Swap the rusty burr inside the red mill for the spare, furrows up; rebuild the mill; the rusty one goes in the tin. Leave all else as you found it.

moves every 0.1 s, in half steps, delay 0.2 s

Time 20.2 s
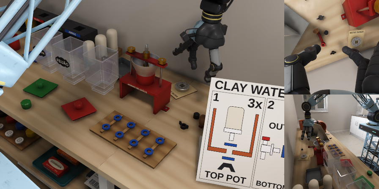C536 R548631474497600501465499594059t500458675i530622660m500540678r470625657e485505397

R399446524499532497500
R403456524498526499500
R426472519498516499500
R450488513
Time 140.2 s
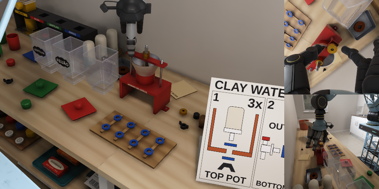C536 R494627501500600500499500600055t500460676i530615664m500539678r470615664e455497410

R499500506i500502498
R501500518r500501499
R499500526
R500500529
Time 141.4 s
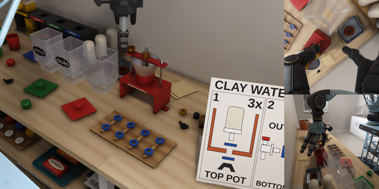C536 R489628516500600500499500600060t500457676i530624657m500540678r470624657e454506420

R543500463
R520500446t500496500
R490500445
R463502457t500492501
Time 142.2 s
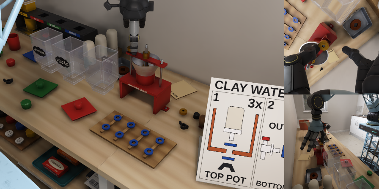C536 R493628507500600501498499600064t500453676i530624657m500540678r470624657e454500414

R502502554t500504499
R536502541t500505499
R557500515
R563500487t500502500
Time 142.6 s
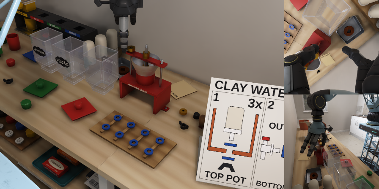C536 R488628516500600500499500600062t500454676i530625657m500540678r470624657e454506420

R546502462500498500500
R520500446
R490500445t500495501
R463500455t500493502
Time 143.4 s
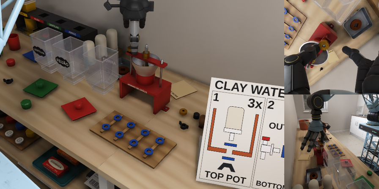C536 R495628506500600500498500600062t500455676i530625657m500540678r470625657e456501414

R501500555t500505499
R536502543t500506499
R557502515t500505499
R563500487t500503499
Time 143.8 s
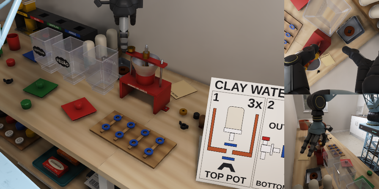C536 R488628516500600500498500600063t500454676i530625657m500540678r470625657e455506421

R546500462
R521500444
R490500445t500496501
R463500457t500493502
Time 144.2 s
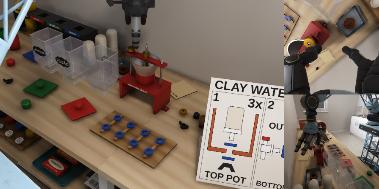C536 R499628514500600500499500600054t500463675i530625657m500540678r470625657e459505418

R456502476t500493502
R468502492t500496501
hold
R498500499t500501500
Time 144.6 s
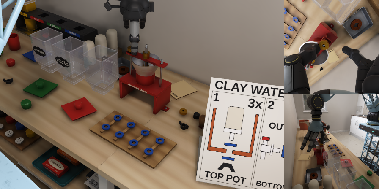C536 R494628506500600500498500600062t500455676i530624657m500540678r470624657e456501414

Rt500502500
R485500504t500503499
R467500514
R461500533t500504499
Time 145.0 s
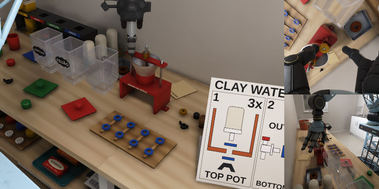C536 R494628506500600500498500600063t500454677i530624657m500540678r470624657e456501414

R470500552t500506499
R501502555t500507499
R537502545
R558500517t500502500
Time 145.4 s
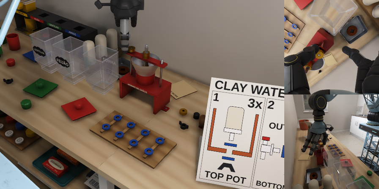C536 R487628514500600500498500600062t500455676i530625657m500540678r470625657e454504419

R560500488
R542500462t500498501
R518500445t500496501
R490500445t500494501
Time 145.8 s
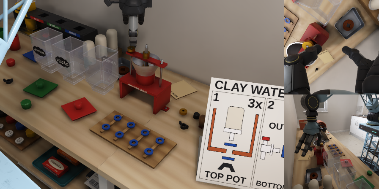C536 R497629516500600500498500600055t500461675i530625657m500540678r470625657e459507419

R463500457t500492501
R444500483t500492501
R439500508
R451500530
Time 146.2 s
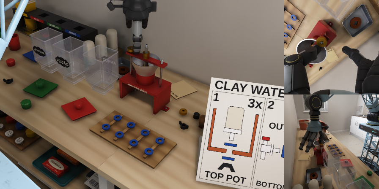C536 R496629506500600500498500600061t500456676i530625657m500540678r470625657e457501414

R470500552t500503500
R501500555t500504499
R535502544t500506499
R562500519t500506499
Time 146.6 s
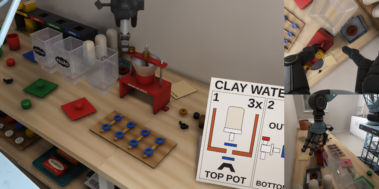C536 R488628512500600500498500600066t500451677i530625657m500540678r470625657e454503417

R573500494t500504500
R555500466
R525500439e504468467
R488496429t500499500
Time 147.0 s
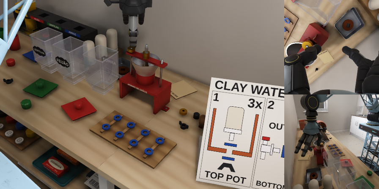C536 R497629517500600500499500600058t500459675i530625657m500540678r470625657e459509421

R459498426
R456498447
R475500473t500499500
hold
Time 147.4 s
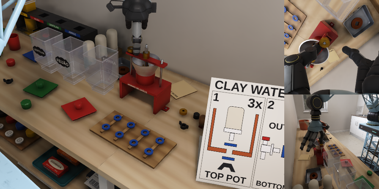C536 R497629504500600501498499600058t500458676i530625657m500540678r470625657e457500413

hold
R500498500
R500498500500498500500t500504500m500496500
R500500500500496500500t500505500m500495500
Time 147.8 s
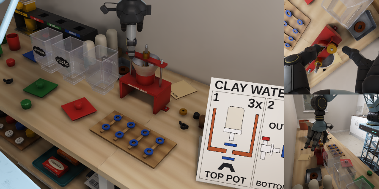C536 R494629501500600500498500600059t500458676i530625657m500540678r470625657e455498411

R500500500500500500500
Rt500505500m500495500
Rt500505500m500495500
R500500500500502500500t500505500m500495500
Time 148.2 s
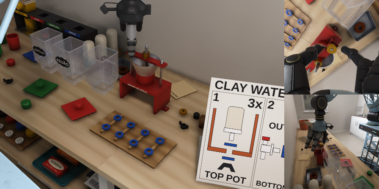C536 R494629501500600500498500600051t500462676i530625657m500536678r470625657e455498411

Rt500505500m500495500
Rt500505500m500495500
Rt500505500m500495500
Rt500505500m500495500
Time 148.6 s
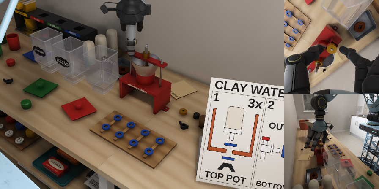C536 R494629501500600500499500600041t500466676i530625657m500531678r470625657e455498411

Rt500505500m500495500
Rt500505500m500495500
Rt500504500m500495500
Rt500504500m500495500
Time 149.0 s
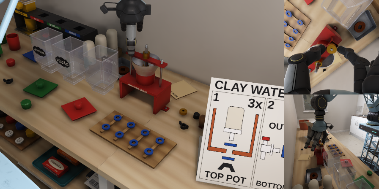C536 R494629501500600500499500600028t500473676i530625657m500524678r470625657e455498411

Rt500504500m500501500
Rt500502499i500499501m500495498r500499501
Rt500507497i500494505m500487495r500494505
R500500500500502500500t500511496i500493506m500479492r500493506
R500500500500516500500t500512496i500492506m500479492r500492506
R501498498500536500500t500512496i500492506r500492506
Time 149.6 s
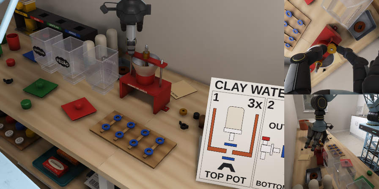C536 R494629501500600500499500600022t500476675i530622659m500522678r470622659e455498411

R501498498500564500500i500492506r500492506
R501498498500586500500i500492505r500492505
R500498500500596500500i500492505r500492505
R501498498500598500500i500492505r500492505
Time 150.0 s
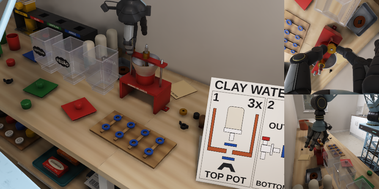C536 R494629501500600500531500595021t500477675i530612666m500521678r470612667e451498413

R501498498500600500500i500492505r500492505
R501498498498600499500i500492505r500492505
R501498498498598499500i500491504r500492504
R501498498501598498500
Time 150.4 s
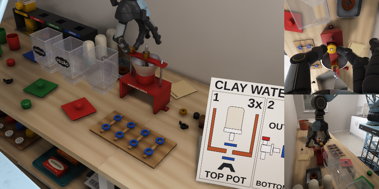C536 R494629501499600500586500552021t500477675i530603672m500521678r470603672e444498416

R501498498501598498500
R501498498500596500500i500498501r500497501
R501498498500578500500
R501498498500554500500
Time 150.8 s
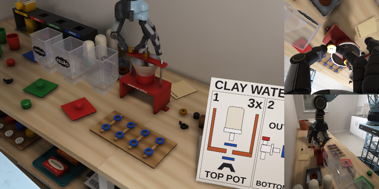C536 R494629501500600500599500484021t500476675i530595676m500521678r470596676e437500420

R501498498498528499500
hold
hold
hold
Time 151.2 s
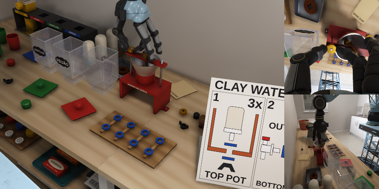C536 R494629501500600500588500452021t500476676i530594676m500521677r470594676e434501421

Rt500507498m500490497
R500496500t500501500m500499500
Rt500499500m500501500
hold
Rt500499499m500500499
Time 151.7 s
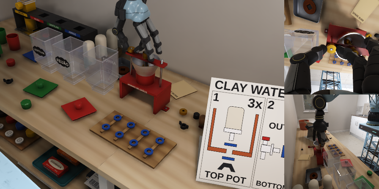C536 R494628501500600500588500452024t500475676i530594676m500522678r470594676e434501421

R501498498m500501499
R500496500t500495500i500502499m500505500r500502499
R500492500t500490500i500515492m500509500r500515492
R500474500t500487500i500517491m500512500r500517491
R502452495500496500500i500517490m500511500r500517490
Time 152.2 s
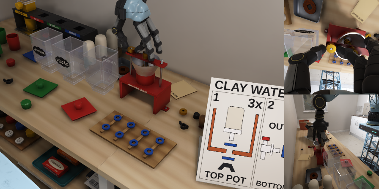C536 R494628501500600500588500452033t500470676i530597675m500526678r470598675e434500421

R510434478500482500500t500494500i500515490r500515489
R523432458500464500500i500513490r500513490
R545450430500444500500i500510492r500510492
R560474411499432502500i500506495e538460440
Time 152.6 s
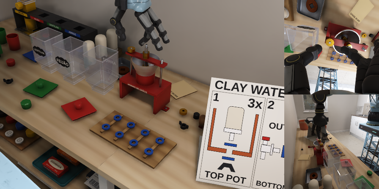C536 R495618498500600500592500460052t500461676i530616664m500536678r470616664e434497417

R575506407499426502500r500503498e550476452
R580530420499426502500
R587552439499428502500r500501499
R590564453500430500500
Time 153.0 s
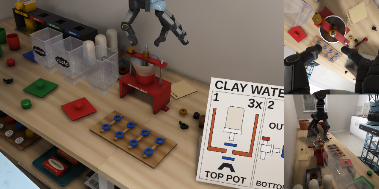C536 R510616479500600500599500514053t500461676i530624657m500537678r470625657e445489404

R591578464500444500500
R590592477500466500500
R581606486500486500500
R570616492
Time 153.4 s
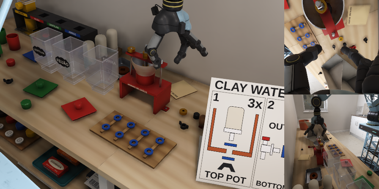C536 R529631472499600500586501551053t500461676i530624657m500537678r470625657e461496406

R553620495501500498500
R538620499
R520602500
R509576500
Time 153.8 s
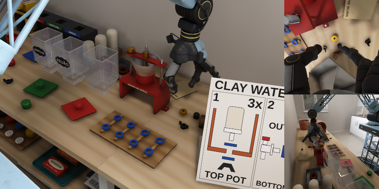C536 R541656471499600499585501553053t500461676i530624657m500537678r470625657e475511414

R503542499
hold
hold
hold
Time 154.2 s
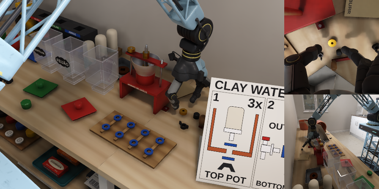C536 R542666470500600499585501553053t500461676i530624657m500537678r470625657e478517417

hold
hold
R499518502t500502500m500498500
R500538504t500505500m500496500
R500550504
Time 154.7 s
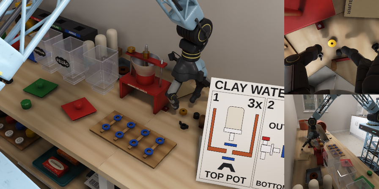C536 R542666471500600500585500553053t500461676i530624657m500537678r470625657e478517417

R501544503t500505500m500496500
R500524500t500505500m500496500
R500510500t500505500m500496500
Rt500505500m500496500
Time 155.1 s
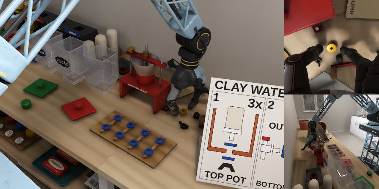C536 R542675471500600500585500553044t500466676i530624657m500533678r470625657e481523420

Rt500504500m500496500
Rt500504500m500496500
Rt500504500m500496500
Rt500504500m500496500
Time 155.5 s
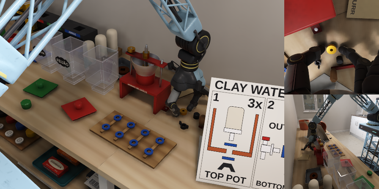C536 R542676471500600500585500553034t500471676i530624657m500528678r470625657e481523420

Rt500504500m500496500
Rt500504500m500496500
Rt500504500m500496500
Rt500501500m500499500
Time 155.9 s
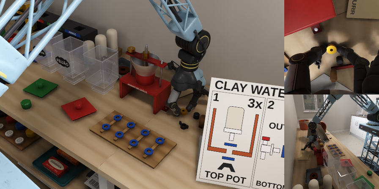C536 R542676471500600500585500553026t500474676i530624657m500524678r470625657e481523420

Rt500504499i500498502m500494498r500497503
Rt500508497i500493506m500487495r500494505
Rt500511496m500483494r500493506
R500496500i500492506r500492506
R500476500t500511496i500492506r500492506
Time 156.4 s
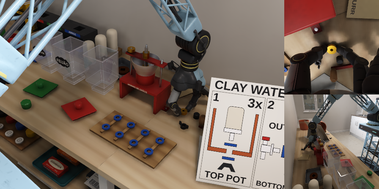C536 R542676471500600500585500553022t500476676i530621660m500522677r470621660e481523420

R499450502i500492506r500492506
R499416508i500492505r500492505
R498388514i500492505r500492505
R496372524i500492505r500492505
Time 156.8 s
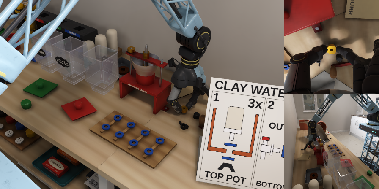C536 R542669472500600500585500553021t500477675i530612667m500522677r470612667e478518417

R492370532500496500500i500492505m500484494r500492505
R491388535500482500500i500493504r500492505e468460483
R489410534499460502500r500492504
R489428530499432502500
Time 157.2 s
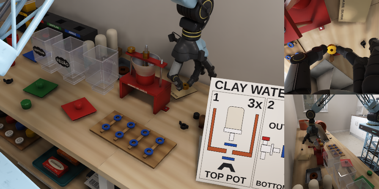C536 R541644477500600501584499555021t500477675i530602673m500522677r470603673e471507412

R488438526499410502500
R484440521500400500500i500498501r500497501
R479442521500398500500
R475442517500398500500
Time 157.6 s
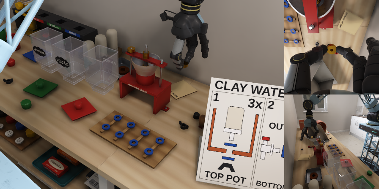C536 R538630482500600500554500584021t500477675i530599675m500522677r470596676e471503408

R471446511500398500500
R462450501499400502500
R457456494499400502500
R452468485499400502500
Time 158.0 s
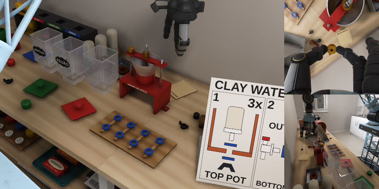C536 R534619486501600500483500599021t500477675i530598675m500522677r470594676e472498401

R448480479500400500500
R457506478499404502500
R474530486499414502500
R490548493499436502500
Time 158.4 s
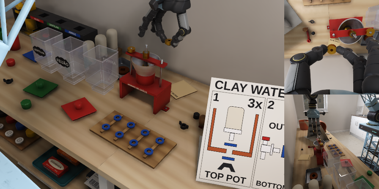C536 R522612482501600500417501556021t500477675i530598676m500522677r470594676e472491391

R496552498501460503500
R497534501502480501500
hold
R500500500
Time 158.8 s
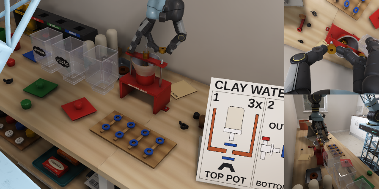C536 R520620481500600500402500520021t500477675i530598676m500522677r470594676e476494390

hold
hold
hold
R498500499
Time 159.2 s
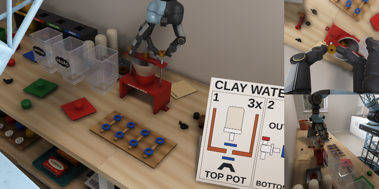C536 R520622481500600500401500517021t500477675i530598676m500522677r470594676e477494391

R499504497
R501508498
R502510496
R501512498
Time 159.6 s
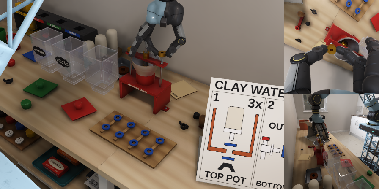C536 R520622481500600500401500517021t500477675i530598676m500522677r470594676e477494391

R499512497
R500510500
R501510498
R500510500e497504507
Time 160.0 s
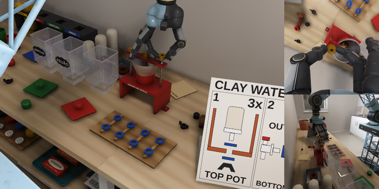C536 R520625481500600500401500517021t500477675i530598676m500522677r470594676e478495391

R500510500e497504507
R500510500e499504506
R501510498
R500508500
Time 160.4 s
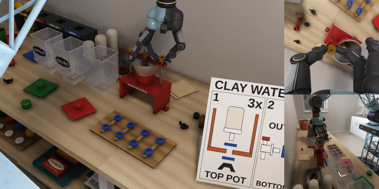C536 R520627481500600500401500517021t500477675i530598676m500522677r470594676e478496392

R500498500
hold
hold
R499498497
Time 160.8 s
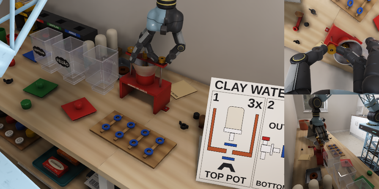C536 R520628481500600500401500517021t500477675i530598676m500522677r470594676e478496393

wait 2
R501500498500518500500
R501500498500538500500
R499498497498562499500
R499500497498580499500
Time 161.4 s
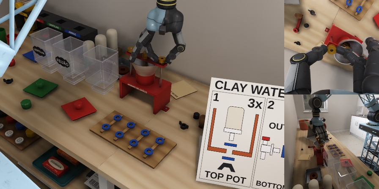C536 R520628481500600501404500529021t500477675i530598676m500522677r470594676e477496393

R501500498500590500500
R501498498500594500500
R502500496500594500500
R502500496498590499500
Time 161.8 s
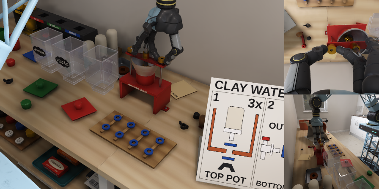C536 R520628481500600501431499573021t500477675i530598676m500522677r470594676e473495396

R502498496498574499500
R501500498500554500500
R502500496500530500500
hold
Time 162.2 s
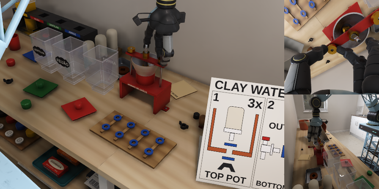C536 R520628481500600500482500598021t500478675i530598676m500523677r470594676e467495400

R503500497
hold
Rt500507498m500487496
Rt500502499m500495499
R503498497t500499500m500501500
hold
Rt500499500
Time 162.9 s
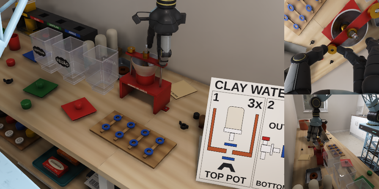C536 R520628481499600500490500599023t500478675i530598676m500524678r470594676e466495401

Rt500499500m500500499
Rt500497500m500502500
Rt500492500i500509495m500506500r500510495
Rt500488500i500516490m500511500r500519489
Rt500486500i500520487m500513500r500520489
